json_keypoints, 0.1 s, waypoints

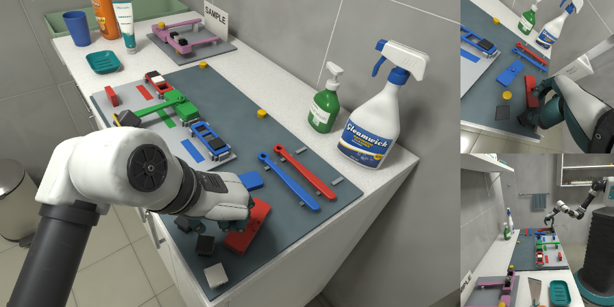R 450 -399 81, 1 0 -100, 74 -68 0, 37, tips 15 20 124, 24 73 125, 6 73 125, -10 40 66, -21 39 60. Base. Camera 223 -492 485, 66 22 -71, 36 -93 4
{"arm": {"points": [449.5, -399.1, 201.4, 429.1, -379.7, 81.3, 471.4, -418.6, 81.6], "thumb": [14.9, 20.4, 124.3], "index": [24.1, 72.7, 125.2], "middle": [6.2, 73.0, 125.2], "ring": [-10.0, 40.0, 65.8], "little": [-21.5, 39.2, 59.6]}, "base": [0.0, 0.0, 0.000]}

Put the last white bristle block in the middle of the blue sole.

{"arm": {"points": [419.6, -412.8, 199.3, 398.1, -393.8, 79.3, 442.2, -430.7, 79.3], "thumb": [15.0, 19.8, 124.2], "middle": [6.6, 73.8, 125.1], "ring": [-10.0, 40.0, 65.3], "little": [-20.9, 39.2, 59.1]}, "base": [-0.2, -0.3, -0.001]}
